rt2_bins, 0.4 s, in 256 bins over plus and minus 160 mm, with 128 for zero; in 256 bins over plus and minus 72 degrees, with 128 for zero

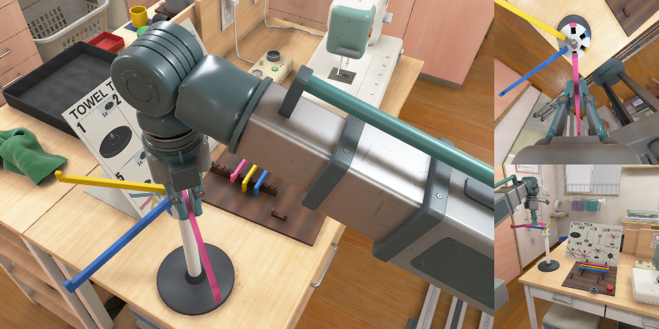R 606 65 332, -2 -2 -100, -65 -76 3, 7. Camera 360 331 808, 33 -58 -74, -87 -50 0

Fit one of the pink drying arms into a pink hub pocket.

0 128 128 127 128 128 128 255
